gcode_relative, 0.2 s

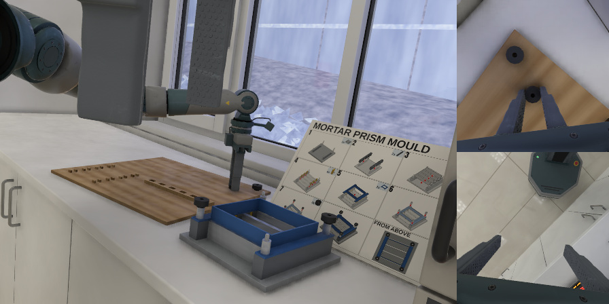R 496 -164 347, 0 0 -100, 0 100 0, 128. L 375 812 27, 0 0 -100, 38 -92 0, 30. Base. Camera 575 -384 361, -19 96 -19, 97 21 13

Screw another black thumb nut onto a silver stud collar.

T2 G91 G1 X0.0 Y0.0 Z0.0 A0.0 B0.0 C0.0 S0.0
